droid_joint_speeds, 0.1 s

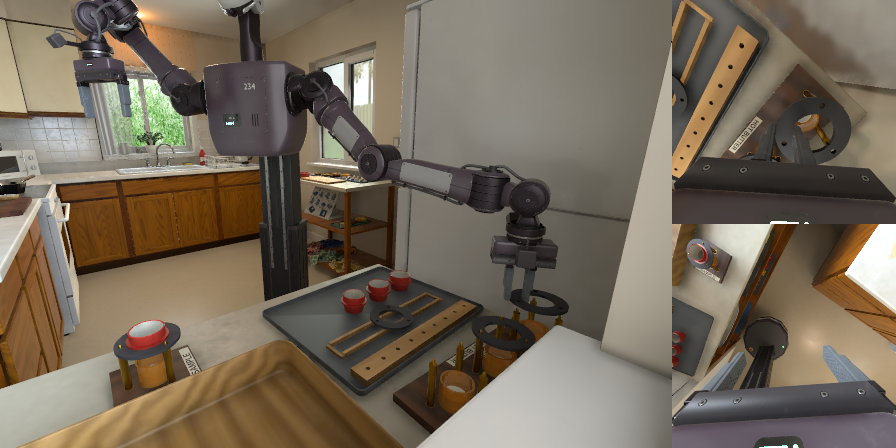R joints -8 139 37 122 -75 51 150, 374 -238 514, 0 0 -100, 0 -100 0, 110. L joints 29 39 51 38 12 -85 105, 353 749 125, 0 1 -100, 5 100 1, 23. Torso joints 872. Base. Camera 1059 557 452, -93 -27 -26, -27 96 -1

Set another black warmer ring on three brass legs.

[0.00, 0.00, 0.00, 0.00, 0.00, 0.00, 0.00, 0.00, 0.03, 0.01, 0.00, -0.12, -0.01, 0.10, 0.00, 0.88, 0.000, 0.000, 0.000, 0.00]
